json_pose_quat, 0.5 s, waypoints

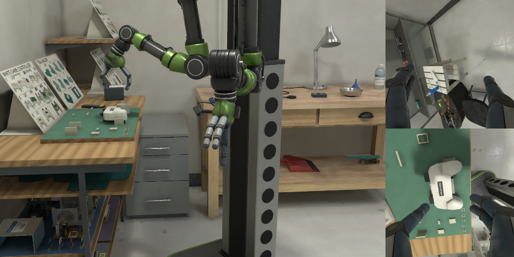R 294 -439 173, -1 1 -100, -89 45 2, 76, tips 0 -47 145, 12 46 146, -12 46 146. L 346 470 131, 43 40 -81, -60 -54 -59, 126, tips 0 75 145, 12 -74 147, -12 -74 147. Base. Camera 912 1348 474, -47 -84 -26, -87 49 -1
{"right": {"position": [0.294, -0.439, 0.173], "rotation": [0.004, 0.525, -0.851, -0.007], "gripper": 0.076, "thumb": [0.000, -0.047, 0.145], "index": [0.012, 0.046, 0.146], "middle": [-0.012, 0.046, 0.146]}, "left": {"position": [0.346, 0.470, 0.131], "rotation": [0.285, -0.869, 0.386, -0.121], "gripper": 0.126, "thumb": [0.000, 0.075, 0.145], "index": [0.012, -0.074, 0.147], "middle": [-0.012, -0.074, 0.147]}, "base": [0.000, 0.000, 0.000]}

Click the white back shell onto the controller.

{"right": {"position": [0.292, -0.437, 0.173], "rotation": [0.001, 0.526, -0.850, -0.007], "thumb": [0.000, -0.048, 0.145], "index": [0.012, 0.047, 0.146], "middle": [-0.012, 0.047, 0.146]}}
